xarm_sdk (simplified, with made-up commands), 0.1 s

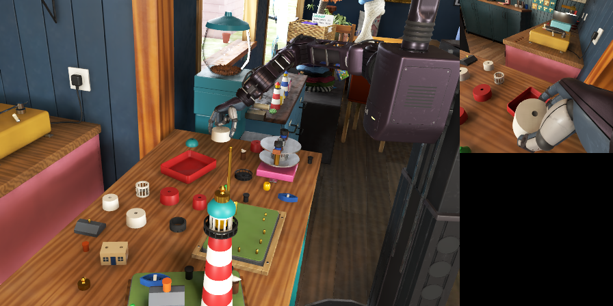R 514 -136 152, 11 46 -88, 96 -28 -3, 34, tips 12 8 105, 12 72 105, 5 38 53, -8 35 48, -18 34 43. Base. Camera 484 1030 652, 0 -90 -44, -100 -3 5
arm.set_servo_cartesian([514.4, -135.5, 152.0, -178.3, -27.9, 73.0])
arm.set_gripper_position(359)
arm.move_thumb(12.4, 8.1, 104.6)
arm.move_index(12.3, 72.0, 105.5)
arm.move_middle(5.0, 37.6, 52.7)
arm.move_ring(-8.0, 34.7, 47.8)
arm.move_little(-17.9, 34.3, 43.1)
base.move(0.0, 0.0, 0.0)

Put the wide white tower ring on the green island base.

arm.set_servo_cartesian([513.2, -84.7, 184.5, -178.3, -27.9, 76.5])
arm.set_gripper_position(202)
arm.move_thumb(13.2, 22.6, 103.2)
arm.move_index(13.4, 57.7, 104.4)
arm.move_middle(5.0, 37.7, 52.6)
arm.move_ring(-8.8, 35.4, 47.1)
arm.move_little(-17.8, 35.0, 42.4)
base.move(0.0, 0.2, 0.0)
